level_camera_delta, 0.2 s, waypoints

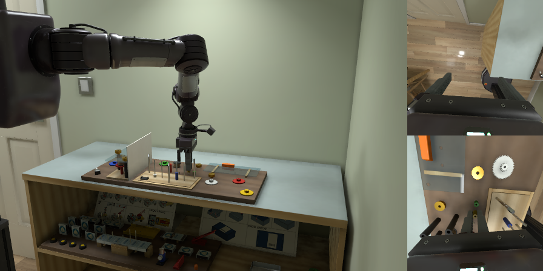R -57 447 1232, 0 100 0, -15 0 -99, 10. L -799 207 1457, 0 100 0, 95 0 -32, 110. Base. Camera 497, 0 25 97, 100 0 0

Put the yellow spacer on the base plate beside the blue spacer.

R497467498500500501490 L500500500 B500500500
